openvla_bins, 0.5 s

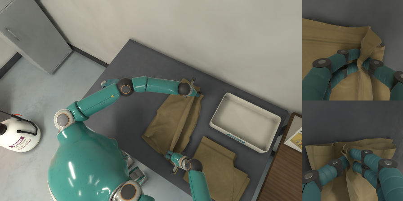R 98 306 1072, -40 4 91, -74 -61 -30, 0, tips 0 -12 145, 12 3 146, -12 3 146. L 260 -52 1217, 39 3 92, 81 46 -36, 0, tips 0 21 143, 12 4 145, -12 3 143. Base. Camera 1170, -10 -39 -92

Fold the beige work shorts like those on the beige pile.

136 137 132 128 128 128 0 128 128 128 128 128 128 128 128 128 137 134 131 132 130 126 0 128 128 128 128 128 128 128 128 128 128 128 128
